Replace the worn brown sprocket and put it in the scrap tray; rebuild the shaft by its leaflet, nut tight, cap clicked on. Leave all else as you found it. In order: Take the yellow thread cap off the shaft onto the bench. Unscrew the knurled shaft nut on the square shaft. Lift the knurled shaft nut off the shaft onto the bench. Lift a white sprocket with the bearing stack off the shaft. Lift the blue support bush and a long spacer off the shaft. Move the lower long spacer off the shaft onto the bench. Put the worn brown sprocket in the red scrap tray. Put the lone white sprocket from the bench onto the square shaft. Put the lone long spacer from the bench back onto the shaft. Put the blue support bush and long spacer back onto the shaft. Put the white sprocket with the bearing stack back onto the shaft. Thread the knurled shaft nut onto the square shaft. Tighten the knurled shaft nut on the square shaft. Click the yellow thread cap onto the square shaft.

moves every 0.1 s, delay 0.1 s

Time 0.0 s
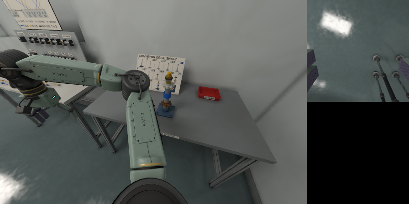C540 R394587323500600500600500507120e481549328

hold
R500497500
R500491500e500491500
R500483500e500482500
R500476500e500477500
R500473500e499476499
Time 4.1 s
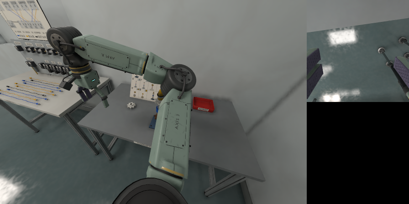C540 R435574338499600500589501454105e518542324

R538492514500519499460
R537493514499519499460
R537493515499519499460
R538493515500519499467
R539494514500519500500
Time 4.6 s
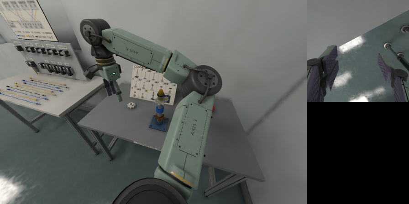C540 R455570346500600500567500426059e533541317

R540494515500520500500
R541494516500520500500
R543494516500519499500
R546495517500519499500
R548495518500519499500
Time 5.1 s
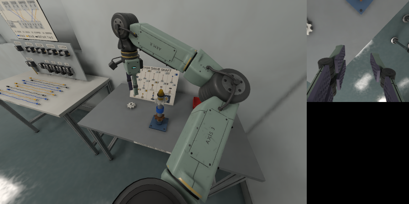C540 R475567353500600500540500408040e546540309

R547495518500518500500
R547496518500517500500
R539497515500513499500
R532499512501510499500
R523500508501507499500
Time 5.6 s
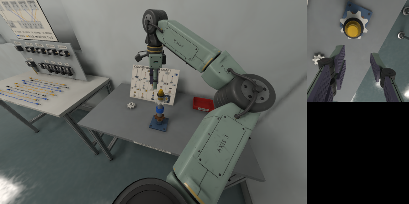C540 R501564363500600500507500400040e554540301

R518501506500506500500
R512502505500504500500
R508503504500502499500
R504502502500501499500
hold
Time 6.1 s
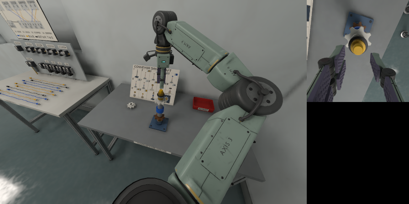C540 R509565366500600500499500400040e557540299

hold
R499506499
R499511498
R500515499
R500515500
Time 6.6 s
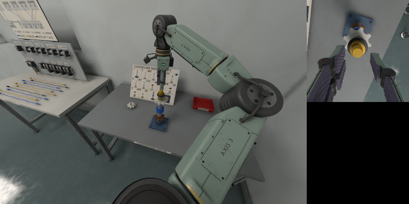C540 R508568365500600500499500400040e558542299

R500514500
R500511500500500500469
R500509500
R500507500
hold
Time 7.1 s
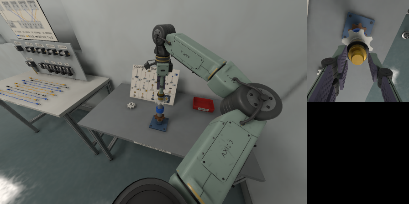C540 R508575365501600500499500400030e560545299

R500501500
hold
hold
R500497500
R500494500
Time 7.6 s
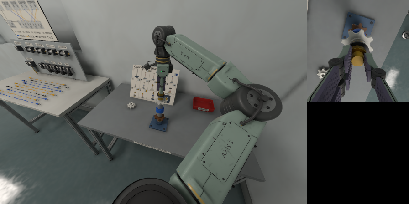C540 R508575365500600500499500400019e560545298

R500485499
R501481500
R509483501500503500500
R520491502500507500500
R534503504500511500500
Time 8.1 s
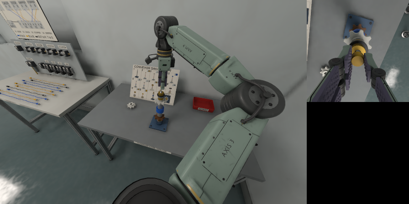C540 R511568366500600500496500400019e559542298

R544515505500515500500
R547525505500518500500
R544530505500519500500
R538531504500519499500
R535532503501520499500
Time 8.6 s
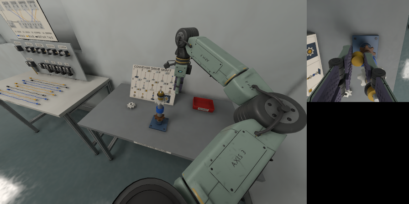C540 R533579368500600499466499406019e567547291

R531531503501519500500
R528531503500519500500
R526532503500520500500
R526533503500520500500
R526534503500519500500
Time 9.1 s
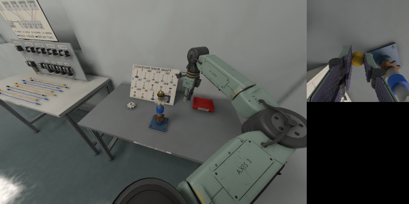C540 R549596370500600500434500425019e573555286

R525534503501519499500
R524537502501520499500
R525540502500520500500
R526544503500519500500
R525547503500518500500
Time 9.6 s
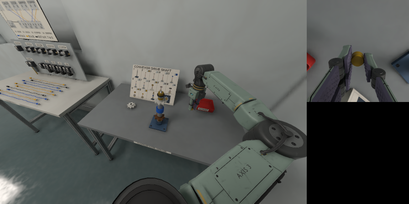C540 R563616371500600499412499453019e577563283

R522544502501516499500
R519540502501514499500
R513533501501510500500
R507527501500506500500
R503520500500503500500
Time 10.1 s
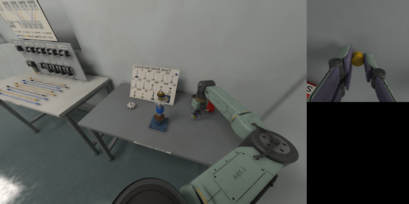C540 R573638372500600500403500476019e578574282

R500514500
R500511500
R500508500
R500504500
R500502500500500500521
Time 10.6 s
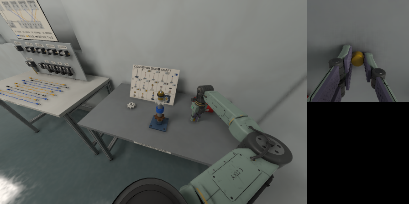C540 R573645372500600500402500478019e578578282

hold
hold
hold
hold
hold
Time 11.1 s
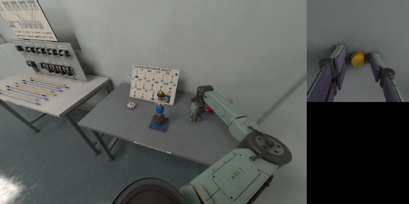C540 R573645372500600500402500478040e578578282

hold
hold
R500494500
R499487500
R498476500500503500500
R495468499500506500500
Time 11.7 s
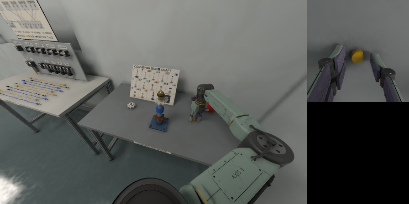C540 R573641372500600500402500479040e578577282

R489459498500510500500
R482453498500514500500
R478452498500516500500
R476453498500517500506
R475456498499518500500
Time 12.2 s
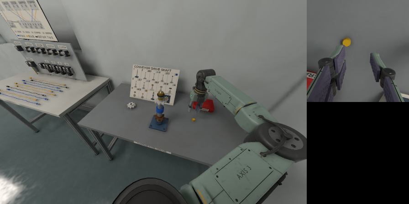C540 R565618371500600501400500502040e577565282

R475459497499519500500
R474461497500519501500
R474463497500519501500
R473465498499519500500
R472466498499519500500
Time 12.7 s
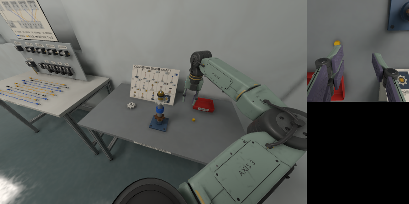C540 R551596370500600500407500536046e573552283

R471468497500518501500
R470469497500518501500
R465468496500519500500
R461468496500519500500
R458472495500518500500
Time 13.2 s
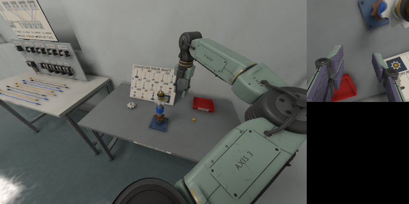C540 R534579368500600500425500566046e566540286

R454476495500517501500e485492515
R455485496499515501500e487499517
R458495496499513500500e487496514
R471505497500508500500e492497508
R485513498500504501500e501510507
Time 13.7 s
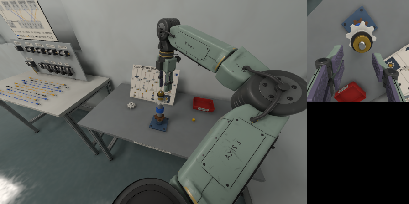C540 R511570365501600500446500584046e558534292

R495518500500502501500e507519508
R499517500e507517506
R500513500
R500510500
hold
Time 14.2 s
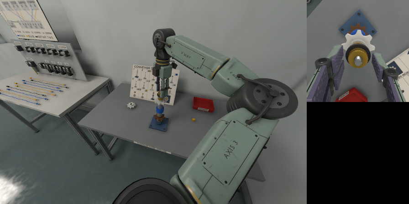C540 R508578365500600500448500586046e560540295

hold
hold
R500500500500500500474
hold
hold
R501500500
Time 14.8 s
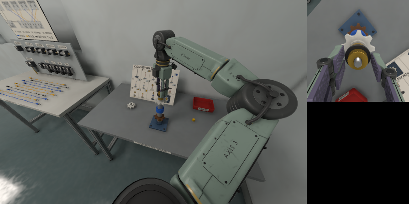C540 R508579365500600500448500586039e560540295

hold
hold
hold
hold
hold
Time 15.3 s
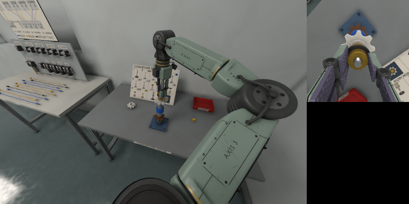C540 R508579365500600500448500586030e560540295

hold
R501500500500498500500
R501500500500485500500
R501500500500469500500
R501500500500456500500
R500500501500449500500
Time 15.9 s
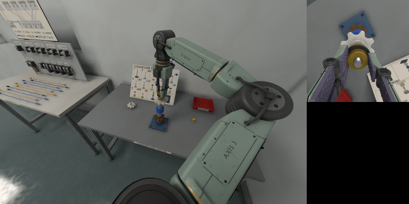C540 R508579365500600500426500567030e561542296

R500500501500447500500
R500500501500447500500e500504502
R500500501501447500500
R500500501501446500500e501503501
R500500501500447500500e500498499
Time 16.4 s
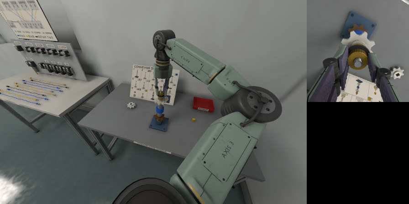C540 R509579365500600500403500475030e561547298

R500501501500448500500
R500501501500447500500e500497498
R499501501500446500500
R499501501501447500500e500502501
R499501500500446500500e500498498
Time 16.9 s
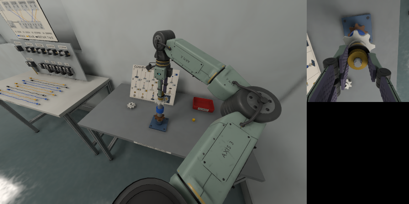C540 R509579366500600500467500406030e561547299

R499501500500447500500
R499501500500446500500e500497498
R499501500500447500500
R499501500500447500500e501503501
R499501500500447500500e501498498
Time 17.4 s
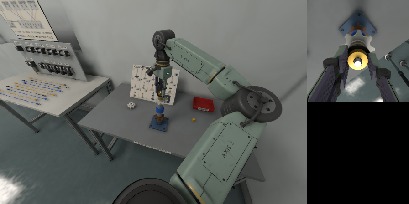C540 R509579366500600500561500421030e561547298

R499501499500447500500
R499501499499446500500e500498499
R499501499499447500500e500499499
R500501499500447500500
R500501499499450500500
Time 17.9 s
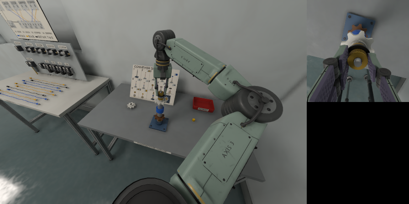C540 R509579366500600501600500506030e561547298

R500501499499469500500
R500501499500489500500
hold
hold
R500501499499508500510
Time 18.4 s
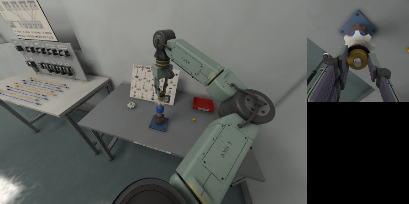C540 R508579366500600501590500543030e561550300

R500500499499518500500
R500500499500534500500
R500499500500549500500
R500499500500555500500e498482491
R500500500500555500500
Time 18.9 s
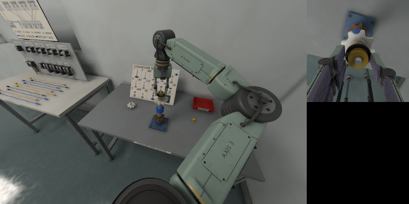C540 R508579365500600500600500498040e561547298

R500500500500556500500
R500500500500556500500
R500500500500556500500e498489495
R500499500500556500500e500495497
R500500500501556500500e501500499
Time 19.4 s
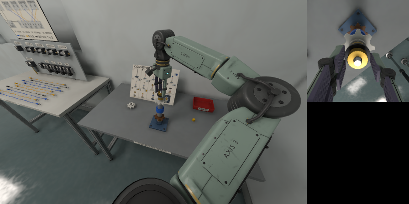C540 R508579365500600500540500409040e560539294

R500500500501557500500e500500499
R500500500500557501500e500501500
R500500500500555501500e500500500
R500500500500555500500e500501501
R500500500500555500500e500499500
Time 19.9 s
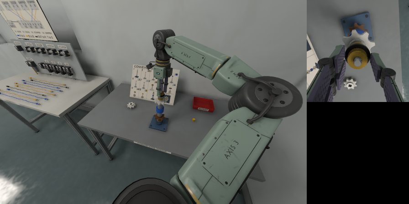C540 R508578365500600500441500419040e560538294

R500500500500556500500e500501501
R500500500500555500500e500500500
R500500500500555500500e500501501
R500500500500556500500e500499500
R500500500500556500500e500501500
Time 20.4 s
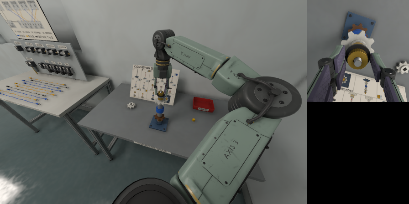C540 R508579365500600500400500509040e560538294

R500500500500556500500e500499499
R500500500500556500500e500501501
R500500500500555500500e500499500
R500500500500556500500e500501500
R500500500500556500500e500500499
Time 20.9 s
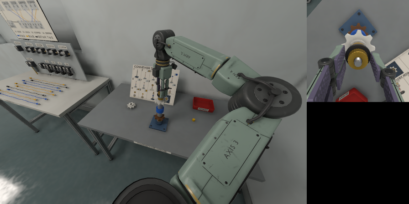C540 R508579365500600500457500590040e560538294

R500500500500556500500
R500500500500554500480e498490495
R500500500500541500500
R500500500500523500500
R500500500500497500500
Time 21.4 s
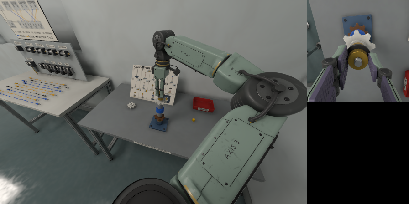C540 R508579366500600500543500590031e559535293

R500500499500473500500e504513506
R500500499500456500500
R500500499500446500500
R500500499500442500500
R500500499500442500500
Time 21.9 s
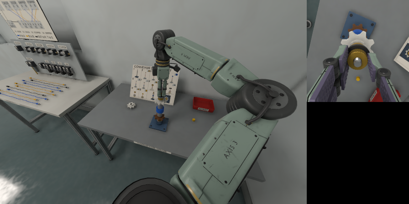C540 R508579366500600500481500598030e560540295

R500500500500442500500
R500500500500442500500e501510505
R501500500500443500500e500504502
R500500500500444500500e500503502
R500500500500445500500e500498499
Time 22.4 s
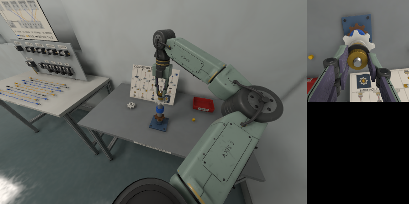C540 R508578365500600500405500531030e561546298

R500500500500444500500
R500500500500443500500e500498499
R500500501500443500500
R500500501500443500500e500499499
R500500501501443500500e500498499
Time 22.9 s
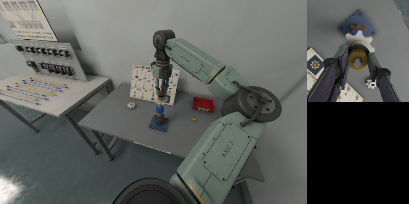C540 R508579365500600500419500442030e561547299

R499501501501444500500e500501500
R499501501500444500500e500499499
R499501500500444500500
R499501500501444500500e501498498
R499501500500443500500
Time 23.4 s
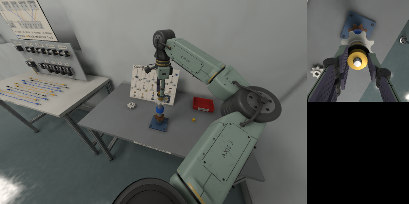C540 R509579365500600500520500402030e561547299

R499501500500444500500e500499499
R499501500500443500500e500499499
R499501500500443500500e501502500
R499501499500443500500e500500500
R499501499500443500500
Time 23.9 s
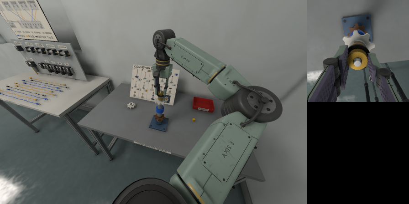C540 R509578366500600501595500468030e561547298

R499501499499443500500e501510505
R499501499499448500500
R499501499499466500500
hold
hold
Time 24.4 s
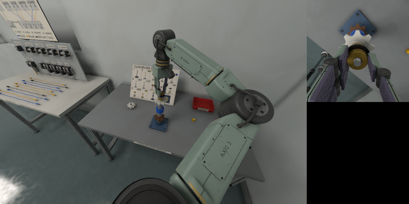C540 R508579366500600500588500548030e561551300

hold
R500501499500508500510
R500500499500518500500
R500499499500534500500
R500499500500549500500
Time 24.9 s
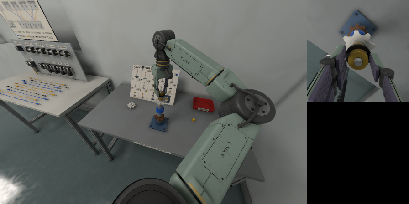C540 R508579365500600500595500531040e561550300

R500500500500556500500
R500500500500556501500e498482491
R500500500500557501500
R500499500500557500500
R500499500500556500500
